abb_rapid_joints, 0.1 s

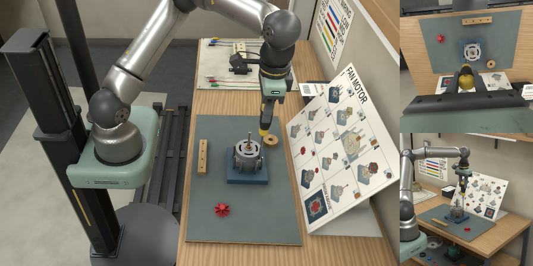R joints -51 51 -103 102 48 93 123, 467 -79 260, -2 0 -100, -1 100 0, 31. Torso joints 470. Base. Camera 342 -717 802, -5 72 -69, 100 5 -2
MoveAbsJ [-51.5,50.8,-102.9,102.3,48.1,92.8,123.2], vmax, fine, tool0;
g_MoveTo 31.0;
Set_torso [469.6];
Set_base [0.0,0.0,0.0];

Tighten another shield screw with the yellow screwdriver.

MoveAbsJ [-53.0,45.2,-99.0,102.3,43.2,88.0,100.8], vmax, fine, tool0;
g_MoveTo 21.7;
Set_base [0.0,0.1,0.0];
